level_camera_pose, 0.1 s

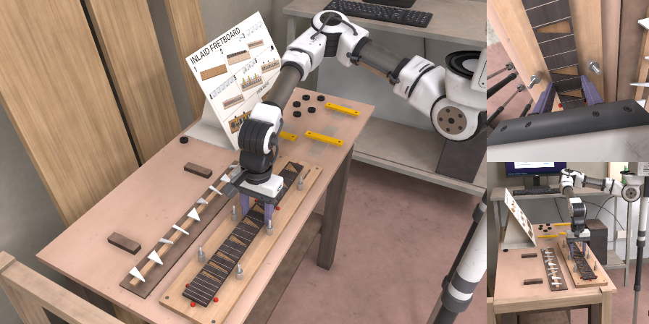R 18 721 715, 0 100 0, -87 0 49, 49. Base. Camera 753, -1 62 79, 100 2 0
R505680429500600500413500549049 B500500500

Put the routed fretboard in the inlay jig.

R505681429500600500413500549039
